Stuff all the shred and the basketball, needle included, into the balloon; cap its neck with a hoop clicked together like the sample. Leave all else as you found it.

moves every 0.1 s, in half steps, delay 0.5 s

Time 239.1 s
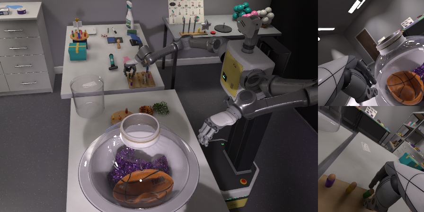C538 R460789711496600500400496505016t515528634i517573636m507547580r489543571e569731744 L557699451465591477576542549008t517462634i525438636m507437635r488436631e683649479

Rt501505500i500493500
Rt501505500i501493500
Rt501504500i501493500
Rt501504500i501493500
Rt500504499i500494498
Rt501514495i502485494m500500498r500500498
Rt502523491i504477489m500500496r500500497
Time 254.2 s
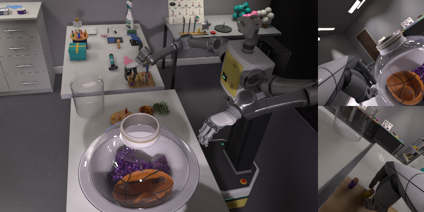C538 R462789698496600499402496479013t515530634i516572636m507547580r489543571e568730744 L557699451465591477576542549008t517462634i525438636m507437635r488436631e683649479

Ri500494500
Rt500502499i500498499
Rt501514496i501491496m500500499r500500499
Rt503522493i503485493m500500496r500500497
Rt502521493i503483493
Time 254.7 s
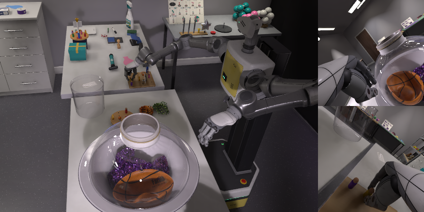C538 R462789698496600499402496479005t516534635i517564636m507547580r489543571e568730744 L557699451465591477576542549008t517462634i525438636m507437635r488436631e683649479

Rt502520494r500500497
Rt502520494i503482493m500500497r500500497
Rt502520494m500500497r500500497
Rt502521493m500500497r500500497
Rt502521493i504481492m500500497r500501497
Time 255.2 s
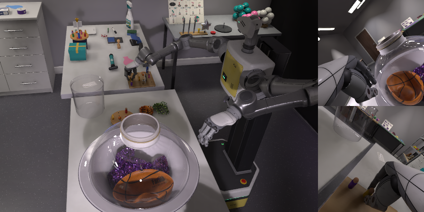C538 R462789699496600499402496479002t516535634i517561635m507547577r489543569e568730744 L557699451465591477576542549008t517462634i525438636m507437635r488436631e683649479

R502496500t502522492i504480491m500500497r500501497
R502480500t502522492i503479491m500500497r500501497
R502460498t502522492m500500497r500501498
R501428494t502523492m500501497
R499406484500498500500t502523491i504478490r500502499
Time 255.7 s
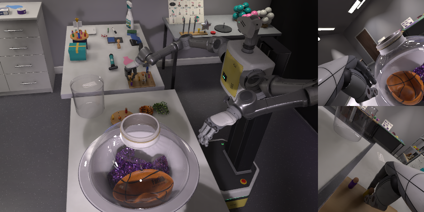C538 R462789699496600499402496479002t516536634i518562635m507547573r489544564e568730744 L557699451465591477576542549008t517462634i525438636m507437635r488436631e683649479

R494416451500492500500t502525491i504477490
R491448417500486498500t502525490
R487476396500482498500t503524491i500476489
R485490390500482500500t503524491e446518451
R488498389498482500500t503524491
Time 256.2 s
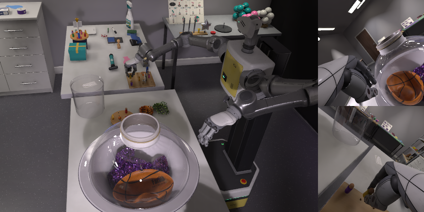C538 R462776697496600499402496479003t516536634i518561635m507548568r489545561e567723746 L557699451465591477576542549008t517462634i525438636m507437635r488436631e683649479

R490498389498482500500t503525490
R488496389500482500500t503525490i504477489
R488496389500482502500t503525490
R488498389500480502500t503524490
R488498389500480502500t503524491
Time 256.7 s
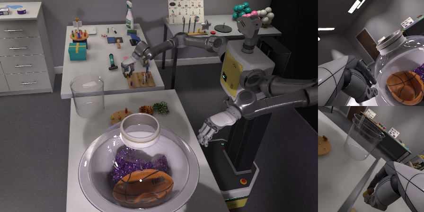C538 R458769671497600499407496465002t516536634i518562635m507548568r489547560e554725735 L557699451465591477576542549008t517462634i525438636m507437635r488436631e683649479

R488498389498482500500t503524491i503476489
R487498391498482500500t503524491
R487498391500482502500t503524491
R487502393500482502500t503524491
R490524403498484502500t503524491e471506421
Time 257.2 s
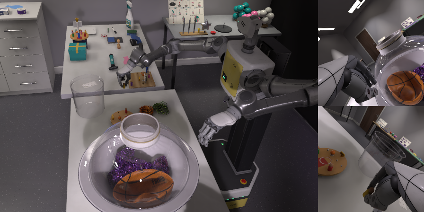C538 R454770642497600499414497449002t516537634i519562635m507548568r489547560e540730717 L557699451465591477576542549008t517462634i525438636m507437635r488436631e683649479

R491546421498488502500t503524491
R494562449500492502500t504524491
R498568476t504524491
R501556494498498502500
R502536502
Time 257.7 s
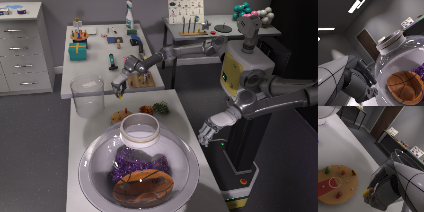C538 R451772613498600498423497436002t516536634i519562635m507548568r489547560e530731696 L557699451465591477576542549008t517462634i525438636m507437635r488436631e683649480

R502514504
hold
hold
hold
R502498504
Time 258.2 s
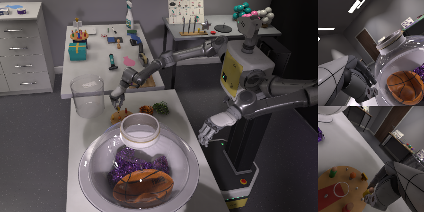C538 R449786605497600497426496432002t516536634i519562635m507548568r489547560e530737688 L557699451465591477576542549008t517462634i525438636m507437635r488436631e683649480

hold
R502498504
R501498506
hold
hold
hold
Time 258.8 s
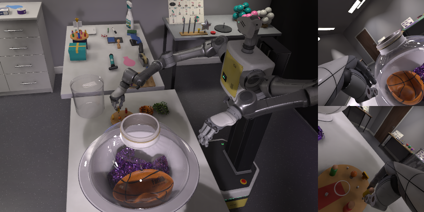C538 R449787606497600497426496433002t516536634i519562635m507548568r489547560e531738688 L557699451465591477576542549008t517462634i525438636m507437635r488436631e683649480

R502504504498500500500
R499510506
R499514506498500500500
R500510502498500500500
R502510502
R502508502
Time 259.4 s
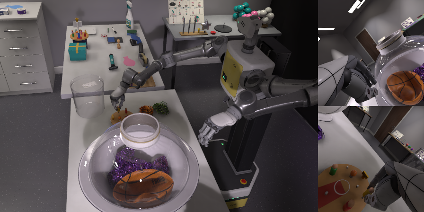C538 R449787606497600497426496433002t516536634i519562635m507548568r489547560e531738689 L557699451465591477576542549008t517462634i525438636m507437635r488436631e683649480

hold
hold
hold
hold
hold
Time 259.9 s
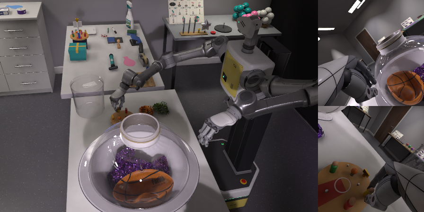C538 R449790607497600496426495433002t516536634i519562635m507548568r489547560e532740688 L557699451465591477576542549008t517462634i525438636m507437635r488436631e683649480

R502500500
hold
R502498500
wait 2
R502506502t506529488i504473487
R502514502t506533485i505468484
R502518502t507534484i506467483
R502524502i507468483
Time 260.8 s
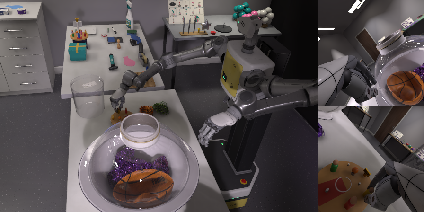C538 R449791606497600496426495433002t516536634i519562635m507548568r489547560e532740688 L557699451465591477576542549008t517462634i525438636m507437635r488436631e683649480

R502528502
R502530502t504534484i507467482
R502530502t504534484
Rt504534485
Rt504534485
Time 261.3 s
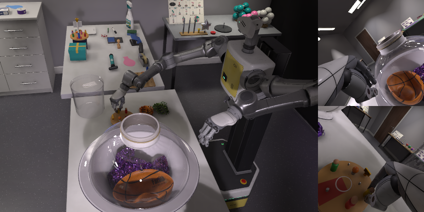C538 R449792606497600495426494433002t516537634i517561635m507548568r489547560e532741688 L558699451465591477576542549008t517462634i525438636m507437635r488436631e683649479

Rt504534485
Rt504534485
R504516502t504534485
R504502502t504534485
R502496502t504534485
R504490502t504534485
R504490502t504535484
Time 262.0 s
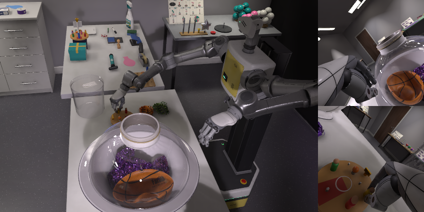C538 R449792606496600495426494433002t516536633i517561635m507548568r489547560e532741687 L558699451465591477576542549008t517462634i525438636m507437635r488436631e682649479

Rt504535484
Rt504535484
Rt504535484
Rt503527489i505475488
R502502502t501509497i502491497
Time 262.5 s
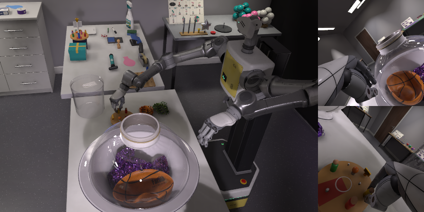C538 R449791606497600496426495433002t516536634i517561635m507548568r489547560e532740688 L557699451465591477576542549008t517462634i525438636m507437635r488436631e683649480

R502504502t500499500i500501500
hold
R502500502
Rt500500499i500500499
Rt500498500i500502500
Rt499494500i499508500m500500502r500499503
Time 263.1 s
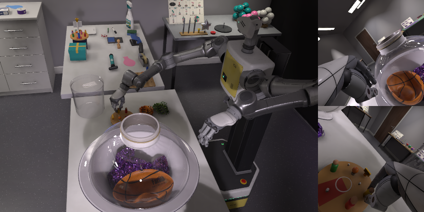C538 R449791606497600496426495433004t516535634i518562635m507548568r489547560e532741688 L557699451465591477576542549008t517462634i525438636m507437635r488436631e683649480

Rt499493500i499510500m500497505r500499506
Rt499496500i499507500m500499507r500499506
Rm500500504r500499506
R502492502m500500503r500498505
R502454504m500500502
R503414510500502500500r500499502
R507400531500506500500m500500502r500500501
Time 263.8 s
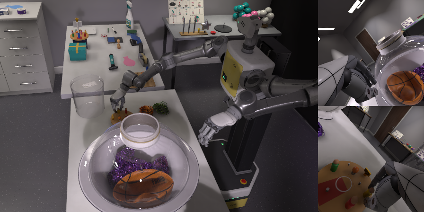C538 R449791606497600496426495433015t515528634i517572635m507546571r489545565e532741688 L557699451465591477576542549008t517462634i525438636m507437635r488436631e683649480

R511412555500510500500m500500502e499458554
R517442584500516498500m500500502
R519468602500518498500m500500502
R521490610500520498500m500500502
R521496610500520498500m500501502
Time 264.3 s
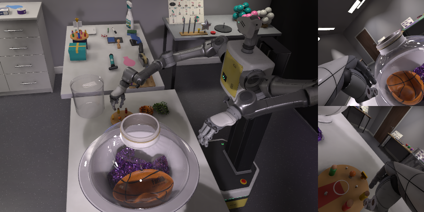C538 R450780608497600496426495433016t515528634i516573635m507546576r489543571e530735692 L557699451465591477576542549008t517462634i525438636m507437635r488436631e683649480

R523500610500520498500
R523500610502522500500
R523500610502522500500
R521500608500520498500
R521500608500520498500
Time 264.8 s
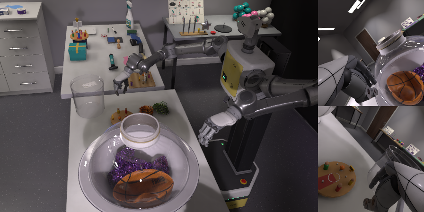C538 R454769631496600496416495445015t515528634i516573635m507546579r489544571e538731713 L557699451465591477576542549008t517462634i525438636m507437635r488436631e683649480

R521498608502520498500e549474560
R523498608502520500500e549468558
R521502602502520500500
R517520582500516498500
R511536557500510498500
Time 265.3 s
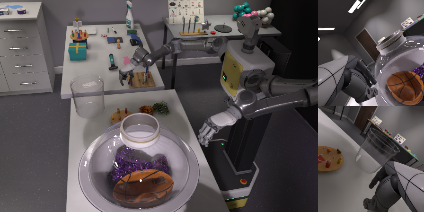C538 R460770659496600497408495462016t515528634i516573635m507547580r489544571e552729732 L557699451465591477576542549008t517462634i525438636m507437635r488436631e683649479

R506540529502506500500
R503530510
R502514500500500500500
hold
hold
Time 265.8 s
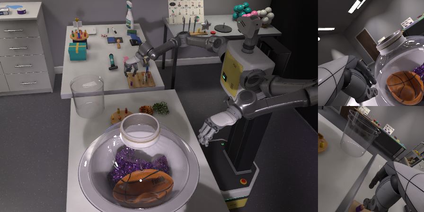C538 R465772684496600498403496478016t515528634i516573635m507547580r489544571e563724743 L557699451465591477576542549008t517462634i525438636m507437635r488436631e683649479

hold
hold
hold
hold
R502498498
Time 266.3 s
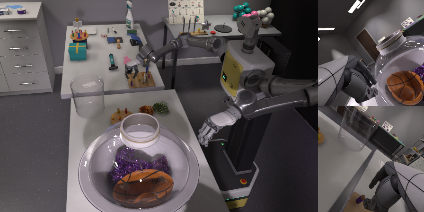C538 R465778686496600499402496479016t515528634i516573635m507547580r489544571e564726743 L557699451465591477576542549008t517462634i525438636m507437635r488436631e683649479

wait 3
R502520502
R502542502
R502550502
R502542502
R502530500
R502518502
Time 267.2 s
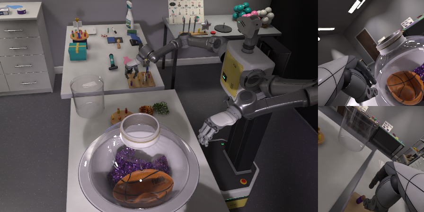C538 R465779686496600499402496479016t515528634i516573635m507547580r489544571e564727743 L557699451465591477576542549008t517462634i525438636m507437635r488436631e683649479

R502508500
hold
hold
hold
Rt500502500i500498500
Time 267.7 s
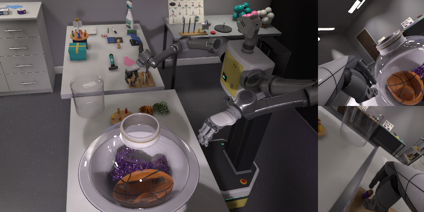C538 R465789686496600499402496479016t515528634i516573635m507547580r489544571e565733741 L557699451465591477576542549008t517462634i525438636m507437635r488436631e683649479

Rt501503500i500496500
hold
Rt500503500i500496500
Rt500502501i500496501
Rt500502501
Rt500503500i500495500
Rt501505500i501493499
Rt501505500i501493500
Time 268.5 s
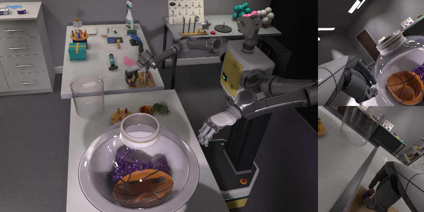C538 R465789686496600499402496479011t515531634i517570635m507547580r489544571e565733741 L557699451465591477576542549008t517462634i525438636m507437635r488436631e683649479

Rt500499500i501494500
Rt501509497i502491497r500500499
Rt502519493i503483492m500500497r500500497
Rt503528489i504478488
Rt503526490m500500496r500500497
